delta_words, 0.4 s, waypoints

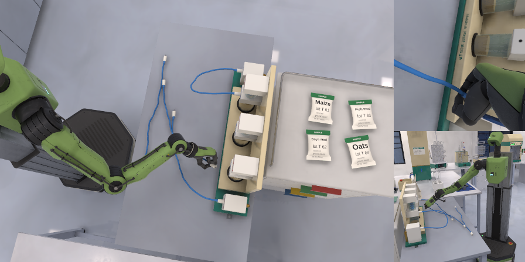R 51 1464 173, 29 64 -71, 85 16 50, 0, tips 21 42 106, 19 50 108, 7 46 62, -10 44 55. Base. Camera 1533, -1 97 22, 100 1 0

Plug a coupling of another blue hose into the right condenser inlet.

R left 8 down 36 away 13 tipaway 11 cw 3 tipright 4t498510493i502490492m500499501r500500500 B500500500
